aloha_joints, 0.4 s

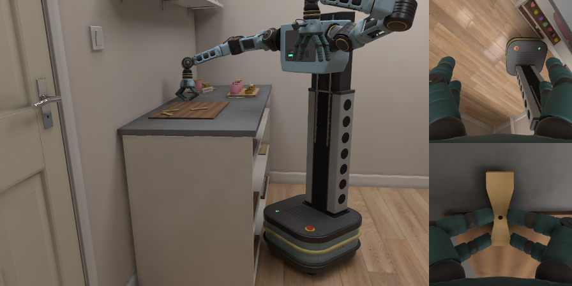R joints 34 86 -50 68 -78 69 22, 402 -604 829, 11 12 -99, -72 70 0, 10, tips 19 -13 108, 19 13 108, -19 18 108, -19 -18 109. L joints 144 75 -117 124 -64 104 -41, 350 289 1095, 0 0 -100, 0 -100 0, 112, tips 19 66 131, 19 -66 131, -19 -66 131, -19 66 131. Torso joints 672. Base. Camera 1384 1274 1171, -50 -82 -27, -85 53 -4
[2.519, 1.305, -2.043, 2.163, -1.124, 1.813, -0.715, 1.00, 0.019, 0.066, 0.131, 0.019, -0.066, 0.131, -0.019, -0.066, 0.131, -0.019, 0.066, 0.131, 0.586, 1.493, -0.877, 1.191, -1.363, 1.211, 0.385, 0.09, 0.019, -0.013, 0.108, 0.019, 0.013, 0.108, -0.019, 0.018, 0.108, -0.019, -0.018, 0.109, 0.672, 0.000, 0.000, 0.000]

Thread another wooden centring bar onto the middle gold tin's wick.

[2.519, 1.305, -2.043, 2.163, -1.124, 1.813, -0.715, 1.00, 0.019, 0.066, 0.131, 0.019, -0.066, 0.131, -0.019, -0.066, 0.131, -0.019, 0.066, 0.131, 0.679, 1.597, -0.780, 1.277, -1.372, 1.408, 0.421, 0.00, 0.019, -0.012, 0.107, 0.019, 0.011, 0.106, -0.019, 0.013, 0.106, -0.019, -0.014, 0.107, 0.672, 0.000, 0.000, 0.000]
